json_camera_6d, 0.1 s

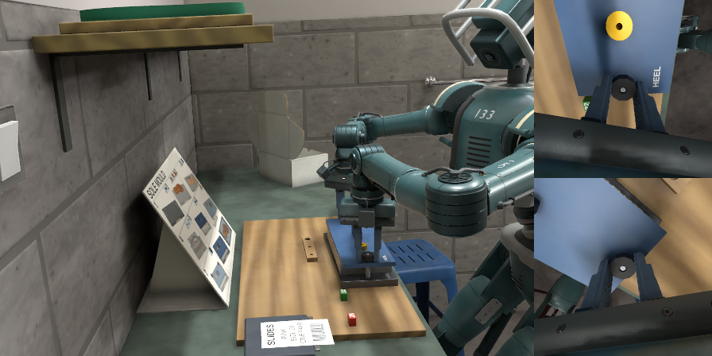R 211 97 1373, 5 96 26, -78 -13 62, 27. L 216 163 1126, 5 96 26, 97 2 -25, 26. Base. Camera 547, -5 -96 -26
{"right": {"position": [0.211, 0.097, 1.373], "rotation": [-0.629, 0.235, -0.741, -0.776, -0.131, 0.617], "gripper": 0.027}, "left": {"position": [0.216, 0.163, 1.126], "rotation": [0.250, -0.266, 0.931, 0.967, 0.020, -0.254], "gripper": 0.026}, "base": [0.000, 0.000, 0.000]}

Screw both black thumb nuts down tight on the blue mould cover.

{"right": {"position": [0.211, 0.097, 1.373], "rotation": [-0.579, 0.243, -0.778, -0.814, -0.116, 0.569], "gripper": 0.021}, "left": {"position": [0.216, 0.163, 1.126], "rotation": [0.182, -0.267, 0.946, 0.982, 0.001, -0.188], "gripper": 0.022}, "base": [0.000, 0.000, 0.000]}
